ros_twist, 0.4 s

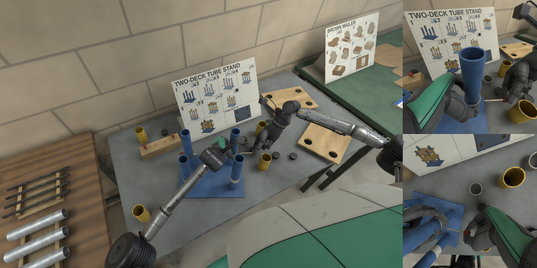R 460 -251 93, -43 80 -42, 47 -20 -86, 2, tips 15 33 124, 16 57 126, 7 45 62, -10 43 56, -22 42 51. L 499 -161 99, -12 -53 -84, -99 16 5, 36, tips 15 -20 124, 23 -71 125, 6 -71 125, -10 -43 56, -22 -42 51. Base. Camera 161 112 770, 56 -24 -79, -44 -90 -4

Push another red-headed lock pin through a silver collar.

right_twist: {linear: {x: -0.001, y: -0.001, z: 0.000}, angular: {x: -0.01, y: 0.00, z: 0.00}}
right_gripper: {position: 0.000}
right_thumb: {thumb_x: 0.004, thumb_y: 0.000, thumb_z: -0.002}
right_index: {index_x: 0.000, index_y: 0.000, index_z: 0.000}
right_middle: {middle_x: 0.000, middle_y: 0.000, middle_z: 0.000}
right_ring: {ring_x: 0.000, ring_y: 0.000, ring_z: 0.000}
right_little: {little_x: 0.000, little_y: 0.000, little_z: 0.000}
left_twist: {linear: {x: 0.000, y: 0.000, z: 0.000}, angular: {x: 0.00, y: 0.00, z: 0.00}}
left_gripper: {position: 0.021}
left_thumb: {thumb_x: 0.000, thumb_y: 0.000, thumb_z: 0.000}
left_index: {index_x: 0.000, index_y: 0.000, index_z: 0.000}
left_middle: {middle_x: 0.000, middle_y: 0.000, middle_z: 0.000}
left_ring: {ring_x: 0.000, ring_y: 0.000, ring_z: 0.000}
left_little: {little_x: 0.000, little_y: 0.000, little_z: 0.000}
cmd_vel: {linear: {x: 0.000, y: 0.000}, angular: {z: 0.000}}
